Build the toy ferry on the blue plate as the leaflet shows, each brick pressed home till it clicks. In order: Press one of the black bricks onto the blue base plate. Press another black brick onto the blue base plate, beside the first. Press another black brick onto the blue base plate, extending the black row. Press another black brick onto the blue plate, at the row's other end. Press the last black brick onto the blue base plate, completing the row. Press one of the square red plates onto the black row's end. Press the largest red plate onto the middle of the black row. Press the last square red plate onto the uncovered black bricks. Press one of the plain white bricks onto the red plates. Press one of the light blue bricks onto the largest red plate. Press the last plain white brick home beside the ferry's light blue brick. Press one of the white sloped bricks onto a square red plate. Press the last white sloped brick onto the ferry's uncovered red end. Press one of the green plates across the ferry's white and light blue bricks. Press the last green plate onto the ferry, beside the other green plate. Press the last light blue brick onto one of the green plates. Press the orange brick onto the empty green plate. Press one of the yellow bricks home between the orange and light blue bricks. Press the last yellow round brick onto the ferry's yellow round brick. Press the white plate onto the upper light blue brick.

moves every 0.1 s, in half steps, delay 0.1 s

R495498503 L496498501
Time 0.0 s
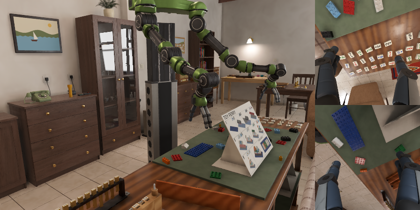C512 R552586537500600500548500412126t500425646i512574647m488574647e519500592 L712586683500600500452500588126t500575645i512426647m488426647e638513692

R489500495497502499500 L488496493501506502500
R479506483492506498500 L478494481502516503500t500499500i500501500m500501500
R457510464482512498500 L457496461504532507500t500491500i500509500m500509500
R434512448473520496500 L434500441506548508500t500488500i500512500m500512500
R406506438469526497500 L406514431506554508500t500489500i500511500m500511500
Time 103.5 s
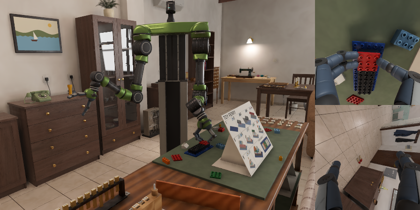C512 R365576615433552447458415469126t500425646i512574647m488574647e453576685 L568630577504600497574495433036t500527627i512474629m488474628e576577673

hold
hold
L503520505
L504500502t500496500i500503501m500503501
L503498501t500498500i500501500m500501500
L503498501t500501499i500499499m500499499
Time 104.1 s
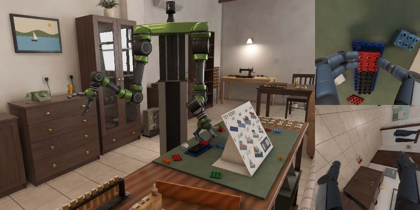C512 R366576614433552447458415469126t500425646i512574647m488574647e453576685 L568630577504600499574496433036t500527628i512474630m488474629e576578672

Lt500503499i500498499m500498499
Lt500505501i500497500m500497500
Lt500505504i500495503m500495503
Lt500505505i500494505m500495505
Lt500504504m500495504
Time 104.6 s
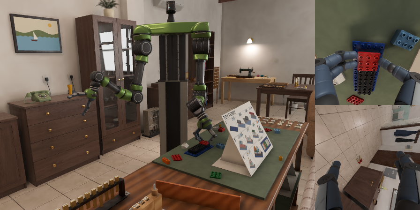C512 R366576614433552447458415469126t500425646i512574647m488574647e453576685 L568630577504600499574497433046t500533630i512469631m488469631e576577672

hold
Li500499501m500498501
Lm500499501
hold
L501496502t500501500i500499500
L501482502
L497466499
L474460493501494502500
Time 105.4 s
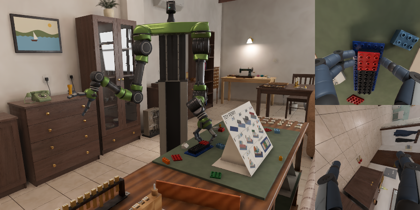C512 R366576614433552447458415469126t500425646i512574647m488574647e453576685 L568628577504600499574497433053t500536632i512466634m488466634e576577672

L444462482504486502500
L408478470505476504500
L382492464505468504500
L366502462505464504500
L361504465502462503500
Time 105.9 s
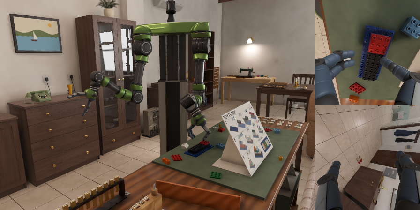C512 R366576614433552447458415469126t500425646i512574647m488574647e453576685 L552623572502600502583500444053t500536632i512465634m488466634e568574658

L360504471498460501500
L363502476496460501500
R502498503 L374498481493464500500
L392496486493468500500
L420496491494476502500
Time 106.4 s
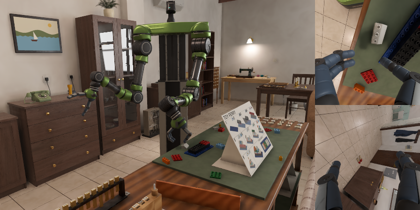C512 R365576614433552447458415469126t500425646i512574647m488574647e453576685 L523624565501600500595499470053t500536632i512465634m488466634e551563642

L446496495496482501500
L473498499
L488498501498496501500
hold
hold
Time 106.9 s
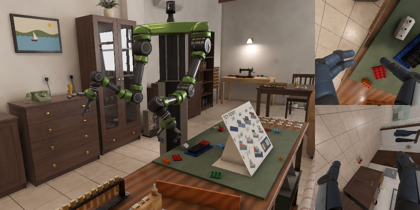C512 R366576614433552447458415469126t500425646i512574647m488574647e453576685 L513624564501600498598499480053t500536632i512465634m488466634e546559639

hold
B501499501
B506495508
B516486523
B528476539
